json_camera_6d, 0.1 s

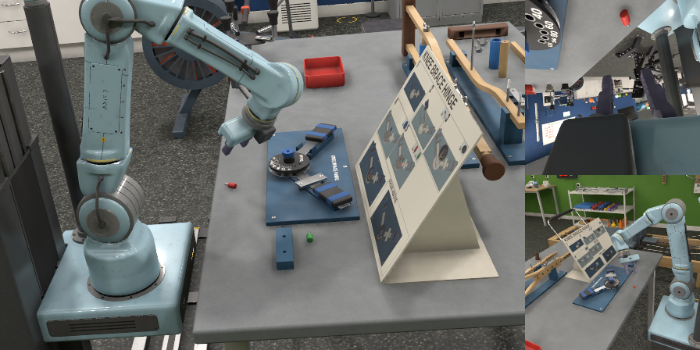R -42 -69 1475, -36 51 78, -72 38 -58, 36. Base. Camera 1527, -9 -88 -47
{"arm": {"position": [-0.042, -0.069, 1.475], "rotation": [0.591, 0.773, -0.233, -0.723, 0.379, -0.578], "gripper": 0.036}, "base": [0.000, 0.000, 0.000]}

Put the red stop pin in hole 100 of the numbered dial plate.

{"arm": {"position": [-0.054, -0.048, 1.481], "rotation": [0.646, 0.760, -0.066, -0.573, 0.426, -0.700], "gripper": 0.036}, "base": [0.000, 0.000, 0.000]}
